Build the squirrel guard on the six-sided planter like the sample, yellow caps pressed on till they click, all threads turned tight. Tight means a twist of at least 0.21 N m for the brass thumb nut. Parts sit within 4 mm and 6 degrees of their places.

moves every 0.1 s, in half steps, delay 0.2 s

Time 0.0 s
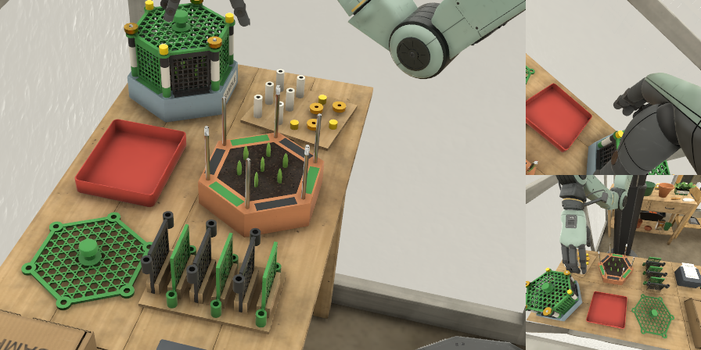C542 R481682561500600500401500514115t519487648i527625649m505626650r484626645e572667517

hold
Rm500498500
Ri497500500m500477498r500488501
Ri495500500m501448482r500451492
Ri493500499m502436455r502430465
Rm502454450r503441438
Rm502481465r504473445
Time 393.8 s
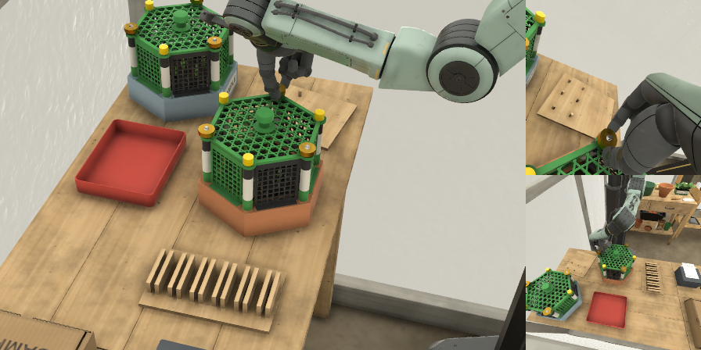C542 R515712549501600502564498577009t513536648i521576650m508553580r487549572e578657490

R496498503500508500500
Rt514523493r500501498
hold
Rt515524493r500501499
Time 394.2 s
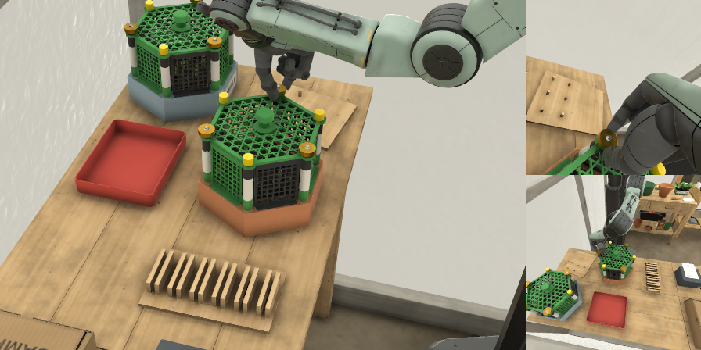C542 R515712549502600501575498566009t513536648i522576650m508553576r487550569e574653493

R500500500500500500500
hold
hold
Rt515524492i502480493
Rt513522493i502482494
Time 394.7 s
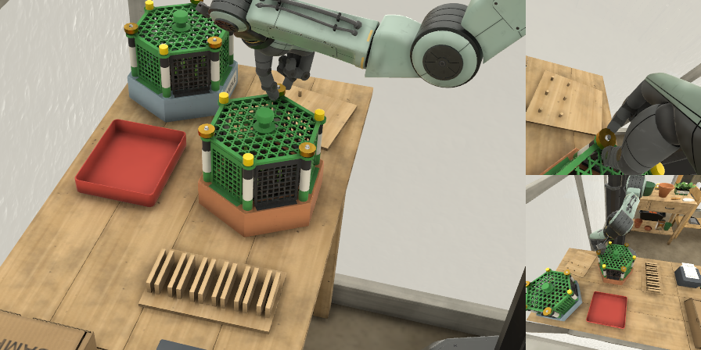C542 R515712549502600501575498566010t515536648i521576650m508554576r487551567e574653492

R496500503t506510498i500492498
R497502505t499500500i501500500
R497502505t500499500
Ri500501500
Rt502500500
Rt501499500i499502500
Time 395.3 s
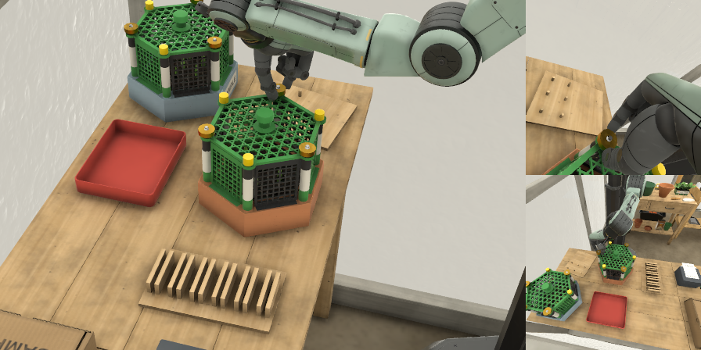C542 R515712549502600501575498566013t513534648i522577650m508554576r487551567e573652493

Rt502494500i499506500m500500502r500499502
Rt504491500i499508500m500499507r500498506
Rt504494500i499505500r500499506
Rm500500507r500499507
Rt502501500m499500507r500499506
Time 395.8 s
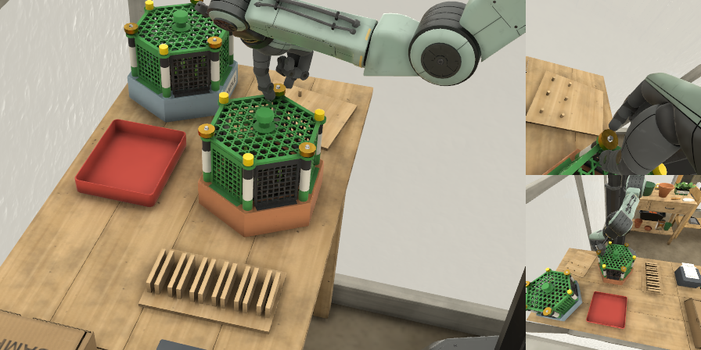C542 R515713550502600501575498566021t516528648i520583650m508553579r487550570e573652493

Rr500499505
R500498500
Rm500500502r500500502
R500494500500488502500
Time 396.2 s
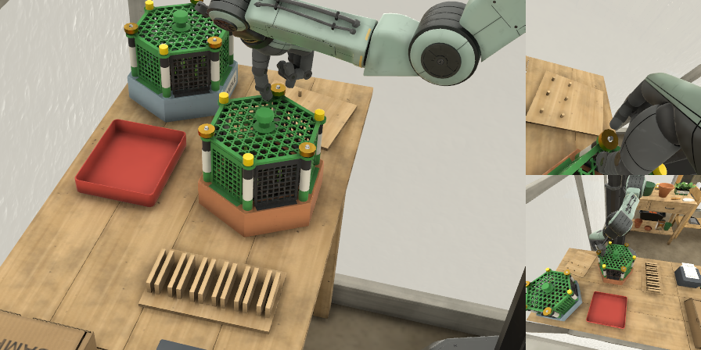C542 R515713550502600501575498566023t519527648i520585650m508552588r487549578e573652493

R500490500500472500500
R502474498500472500500
R502456498500480500500
R498444498500474500500
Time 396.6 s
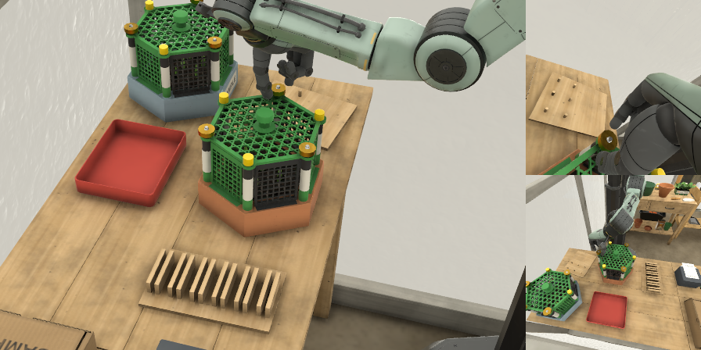C542 R515711550501600501568498573023t519527648i520585650m508552589r487549580e576655491

R495440497500458500500
R492440491500448500500
R488440486500444500500
R480444479500446500500
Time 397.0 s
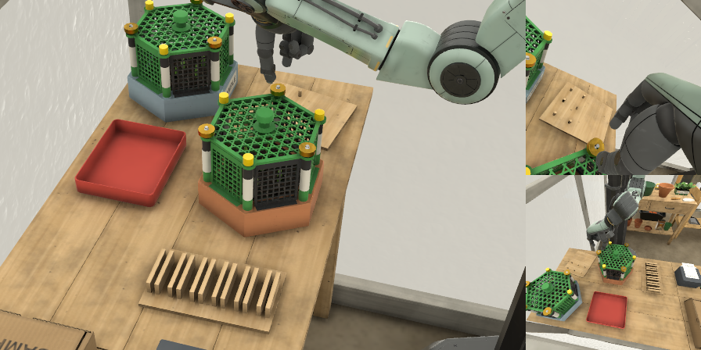C542 R514700549501600501549498587023t519527648i520585650m508552589r487549580e581659489

R473450474500446500500
R466458469500446500500
R462466464500446500500
R459476458500446500500
